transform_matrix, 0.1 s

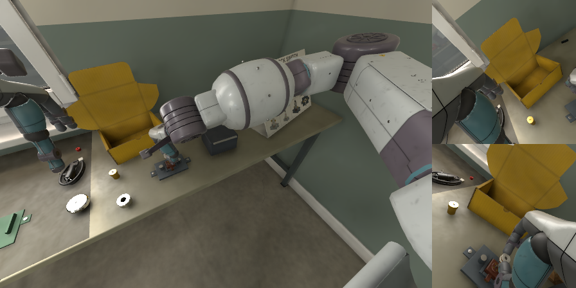R 644 -48 64, 6 1 -100, 97 25 6, 5, tips 25 39 133, 27 74 135, 9 55 79. L 628 159 240, 0 0 -100, -100 0 0, 119, tips 22 14 152, 30 -130 154, 6 -130 154. Base. Camera 250 -37 481, 63 -32 -71, -46 -89 0
right matrix: -0.248 0.967 0.060 0.644 0.969 0.248 0.009 -0.048 -0.007 0.061 -0.998 0.064; gripper: 0.005; thumb: 0.025 0.039 0.133; index: 0.027 0.074 0.135; middle: 0.009 0.055 0.079
left matrix: 0.000 -1.000 -0.001 0.628 -1.000 0.000 0.000 0.159 0.000 0.001 -1.000 0.240; gripper: 0.119; thumb: 0.022 0.014 0.152; index: 0.030 -0.130 0.154; middle: 0.006 -0.130 0.154
base: 0.000 0.000 0.000

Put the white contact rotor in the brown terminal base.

right matrix: -0.247 0.966 0.076 0.645 0.969 0.248 0.001 -0.049 -0.018 0.074 -0.997 0.061; gripper: 0.000; thumb: 0.025 0.043 0.132; index: 0.028 0.069 0.133
left matrix: 0.000 -1.000 -0.001 0.628 -1.000 0.000 0.000 0.158 0.000 0.001 -1.000 0.240
